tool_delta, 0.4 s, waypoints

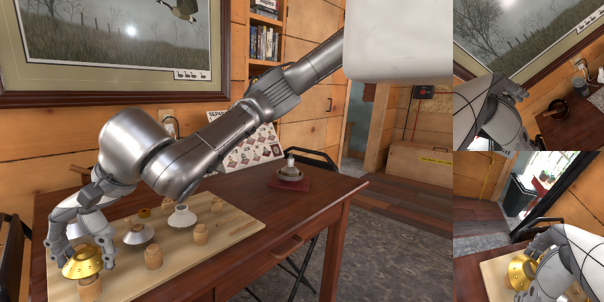R -235 270 316, 0 100 0, -97 0 23, 63, tips 12 11 134, 26 90 135, 7 91 135, -11 45 61. L -290 -252 564, 0 100 0, 62 0 -79, 104, tips 9 10 133, 25 -112 135, 7 -113 135, -11 -113 131. Camera 351, 0 25 97, 100 0 0

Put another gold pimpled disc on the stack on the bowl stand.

R429459464501500510485t500512499i500494500m499493499r500501499 L501500500500500500500
